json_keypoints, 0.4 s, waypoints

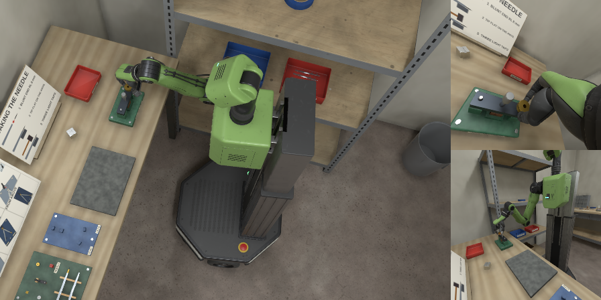R 459 -256 92, -1 -1 -100, 90 -43 0, 13, tips 15 27 124, 15 64 125, 6 44 64, -10 41 57. Base. Camera 130 606 1774, -3 -36 -93, -99 -9 7
{"arm": {"points": [459.8, -255.5, 212.2, 444.4, -249.3, 92.2, 473.8, -263.4, 92.2], "thumb": [15.3, 26.6, 124.2], "index": [15.3, 64.2, 125.4], "middle": [6.4, 44.1, 64.3], "ring": [-9.9, 41.4, 56.6]}, "base": [0.0, 0.0, 0.000]}

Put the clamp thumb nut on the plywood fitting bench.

{"arm": {"points": [458.6, -255.6, 225.2, 449.3, -252.4, 105.2, 467.3, -261.0, 105.3], "thumb": [16.5, 44.6, 119.1], "index": [18.2, 45.7, 119.3], "middle": [6.3, 45.1, 63.2], "ring": [-9.9, 42.2, 56.0]}, "base": [0.1, 0.0, 0.000]}
